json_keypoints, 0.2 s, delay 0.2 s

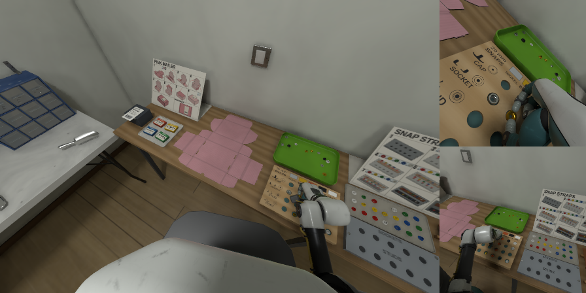R 349 -297 820, 0 1 -100, 100 -10 0, 6, tips 18 32 106, 18 61 108, 7 44 65, -10 42 58, -22 41 53. Base. Camera 67 11 1498, 58 12 -80, 20 -98 0
{"arm": {"points": [348.1, -298.0, 940.1, 335.8, -296.1, 820.1, 361.5, -298.6, 820.2], "thumb": [18.2, 31.9, 106.4], "index": [18.4, 60.9, 108.0], "middle": [6.6, 44.4, 65.4], "ring": [-10.4, 41.8, 58.0], "little": [-21.7, 40.9, 52.8]}, "base": [0.0, 0.0, 0.000]}

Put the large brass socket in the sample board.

{"arm": {"points": [348.7, -298.7, 939.0, 335.3, -296.8, 818.9, 363.1, -299.5, 819.0], "thumb": [18.3, 29.8, 106.6], "index": [18.4, 63.9, 107.9], "middle": [6.6, 44.5, 65.4], "ring": [-10.6, 42.0, 57.6], "little": [-21.1, 40.1, 53.6]}, "base": [0.0, -0.1, 0.000]}
